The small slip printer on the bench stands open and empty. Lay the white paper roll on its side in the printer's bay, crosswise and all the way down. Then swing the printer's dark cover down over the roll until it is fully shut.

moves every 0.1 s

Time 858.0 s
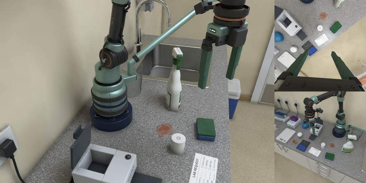C534 R546576376500600500588500547080

R500500500500500500486
R499503501501499501500
R498509503502498502500
R497518506503496504500
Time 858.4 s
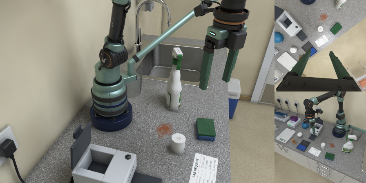C534 R546578376498600501588501548066

R495528509505494506500
R493537511507492508500
R491543513509491509500
R490546514510490509500
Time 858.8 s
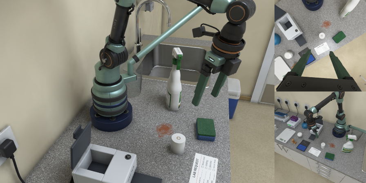C534 R542596381485598512581505559066

R490547515510490509500
R490546515510490509500
R490546515511490509500
R490546514511490509500
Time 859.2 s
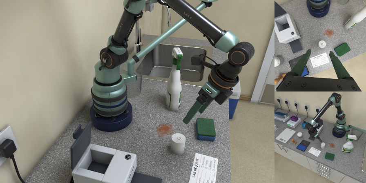C534 R538616388469592524570505571066

R490545514511491508500
R491541513510492507500
R492536511509493506500
R494527508507495505500
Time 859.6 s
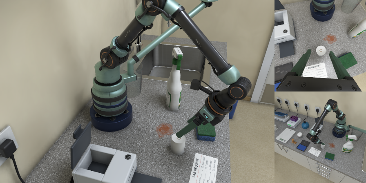C534 R535633393456584532561501580066

R497517505504497503500
R499508502502498501500
R499503501
hold
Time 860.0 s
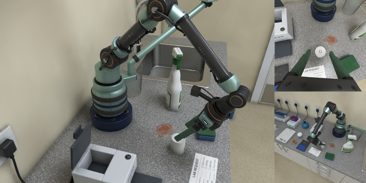C534 R534636394454582534558500581066

hold
R500500499
R500505500
R499511501
R498520503
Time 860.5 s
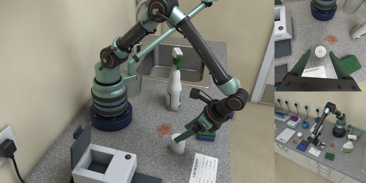C534 R534638394454582533559500581066

R497526503
R497526503
R497521503
R498514502
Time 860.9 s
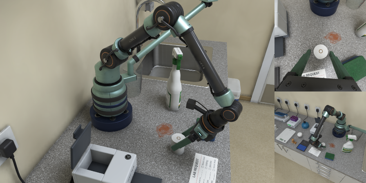C534 R532649396453582533559500581066

R499508501
R500504500
hold
hold
R500500500500500500476
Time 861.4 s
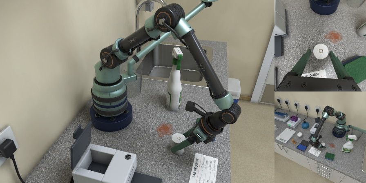C534 R532651396454582533559500581066

hold
hold
hold
R500499500
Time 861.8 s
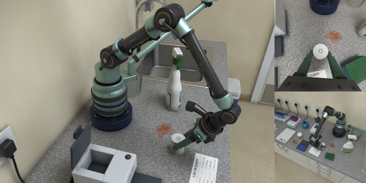C534 R532651396453582533559500581047

R500498500499500498493
R500496500497500496504
R500495500494500492500
R501494499492500489500
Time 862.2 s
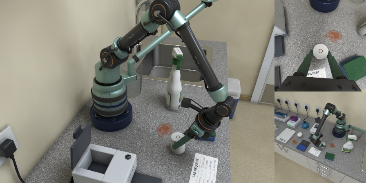C534 R532650396459586529559500581047

R501494499491500487500
R501496499490500486500
R500498499490500486500
R500499499490500486500
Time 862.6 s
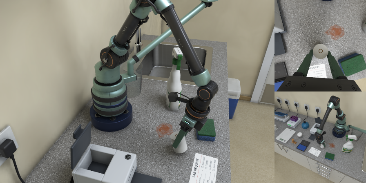C534 R533648395480597514558500581047

R501499499490500486500
R501499499490500486500
R500500500490500486500
R498501501491500488500
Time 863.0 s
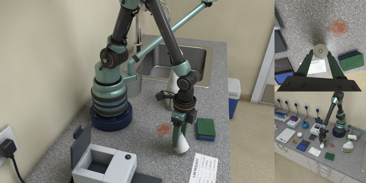C534 R533648395499600501558500581047

R495502503494500492500
R492504505
R490508507501500501500
R489510508502500503500
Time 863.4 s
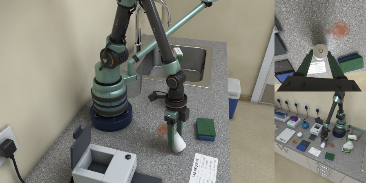C534 R530650397506600496558500581047

R489512508503500504500
R491512506503500504500
R493511505503500504500
R496508503
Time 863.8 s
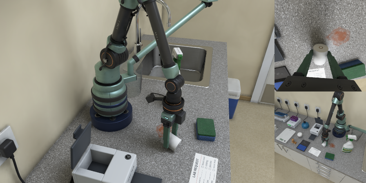C534 R526654400501600499558500581047

hold
R500503500
hold
hold
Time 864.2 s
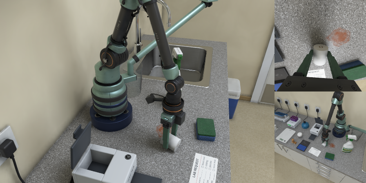C534 R526655400500600500558500581047

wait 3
R499496499501501501500
R497490499501503501500
R494482497501507501500
R490475494501510502500
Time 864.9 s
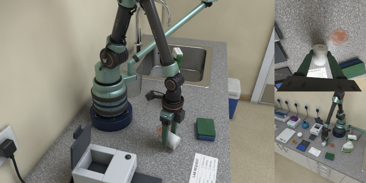C534 R524650399499600501563500578047

R485471491502514502500
R481471490502517502500
R479473489501519502500
R478476488501519502500
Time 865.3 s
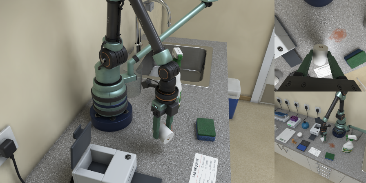C534 R517638395497600503579501561047

R475480486501519502500
R474484485501519501500
R472488484500519501500
R471492483500519500500
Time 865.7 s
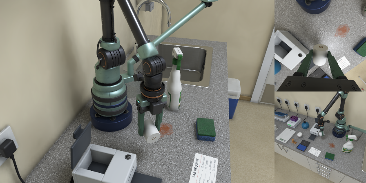C534 R505631388497600505593501536047

R469495483500519500500
R469497482499518500500
R468499481498519500500
R468501480498519500500
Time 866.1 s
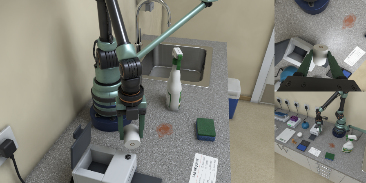C534 R491629380498600505600501509047

R468503480498519500500
R468504480497518500500
R470506481497517500500
R474507482498515500500
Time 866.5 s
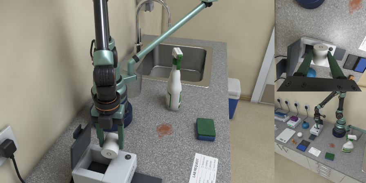C534 R478630373500600502599501484047

R481505487498511500500
R488504492498507500500
R494502496
hold
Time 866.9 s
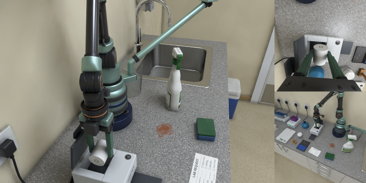C534 R471633368500600500595500470047

hold
hold
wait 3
R498502501
R495504502
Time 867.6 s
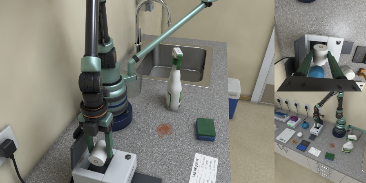C534 R471633368500600500595500470047

R491506503500501500500
R488507504
R490507503
R494507502
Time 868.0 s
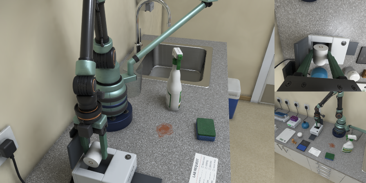C534 R466636370500600500595500469047

R499508500
R503510499
R504512499
R502515500
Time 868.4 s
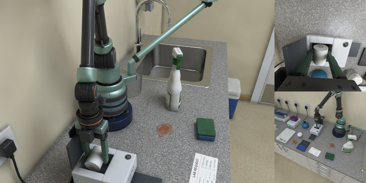C534 R467641369500600500595500469047

R501518500
R500520500
R500518500
R500515500
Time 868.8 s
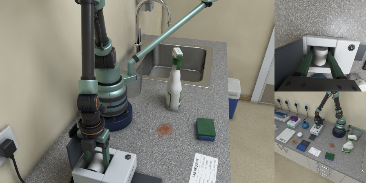C534 R467649369500600500595500469047

R500510500
R500506500500500500510
R500503500500500500503
R500501500
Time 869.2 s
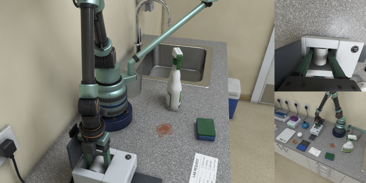C534 R467651369500600500595500469051

R500497500
R500490500
R500478500
R500467499500500500460
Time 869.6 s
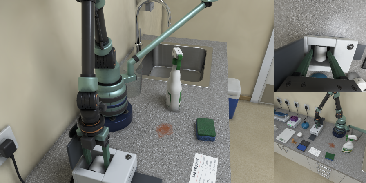C534 R467646369500600500595500469050

R500458499500500500460
R500451499500500500479
R499448499
R497448500
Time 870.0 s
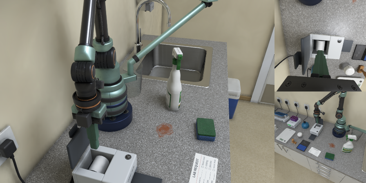C534 R467624369500600499595500469000

R489452502
R480458504
R469472508
R462486511
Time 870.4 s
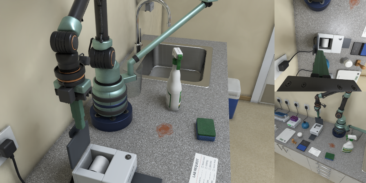C534 R457608372500600499595500469000

R465502511
R472512509
R483515506
R492513503
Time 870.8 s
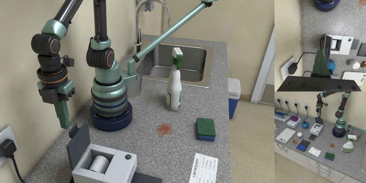C534 R447613375500600500595500469000

hold
R499502500
hold
hold
R504500498
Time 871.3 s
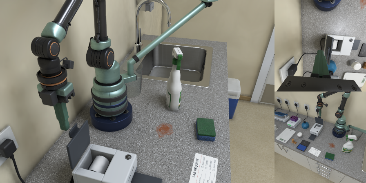C534 R446614375500600500595500469000

R510500497
R519500494
R526501492
R532503490
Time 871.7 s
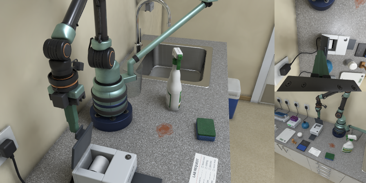C534 R455614372500600500595500469000

R535507489
R534512489
R532518489
R528524491
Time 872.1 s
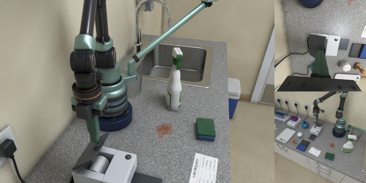C534 R470620368500600500595500469000

R524528493500500500500
R519529494
R513528496
R508524498
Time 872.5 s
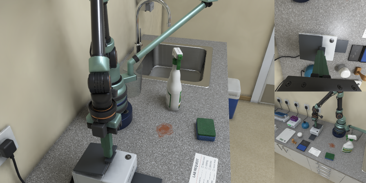C534 R477633365500600500595500469000

R504518499
R502512499
R501510499
R501509499
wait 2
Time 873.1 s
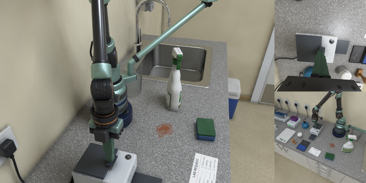C534 R477635365500600500595500469000

R501502499
R501493499
R501475499
R500459500500500500540
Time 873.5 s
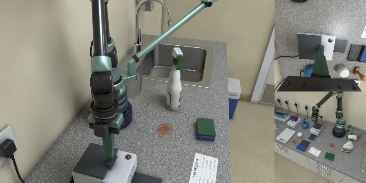C534 R478628365500600500595500469000

R500451500500500500540
R499452500500500500540
R499462500500499500540
R500475500501500500540
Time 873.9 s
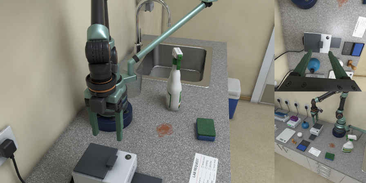C534 R478612365500600500595500470058

R500487500501500500500
hold
hold
hold
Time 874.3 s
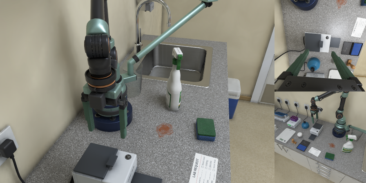C534 R478609365500600500595500470080

hold
hold
hold
hold
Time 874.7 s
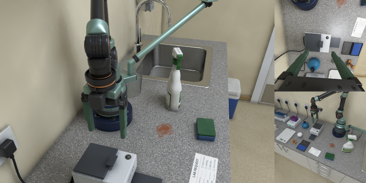C534 R478609365500600500595500470080

hold
hold
hold
hold
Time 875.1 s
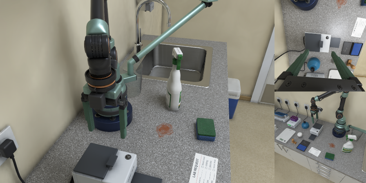C534 R478609365500600500595500470080

done
